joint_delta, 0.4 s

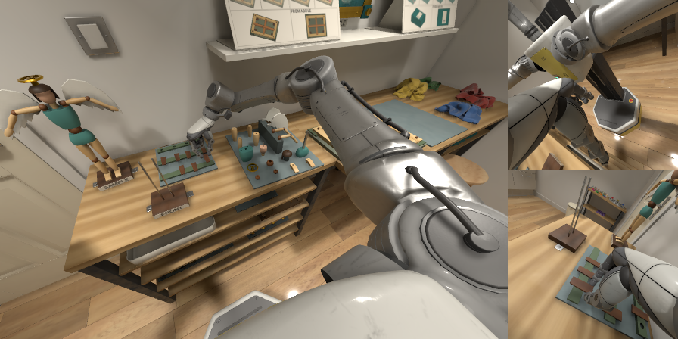R joints 90 42 -109 61 -22 59 100, 684 -83 50, -14 1 -99, -1 100 1, 6, tips 16 34 134, 17 64 135, 7 48 73, -11 44 64. L joints 15 92 19 131 153 -105 -72, 306 362 218, 0 0 -100, 71 71 0, 104, tips 9 10 133, 25 -112 135, 6 -113 135, -11 -113 131. Torso joints 580. Base. Head -26 46. Camera 128 -34 500, 62 -31 -72, -44 -90 0

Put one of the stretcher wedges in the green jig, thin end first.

R551609496733443395598494t502518494i502484494m500501495r500501497 B500500500
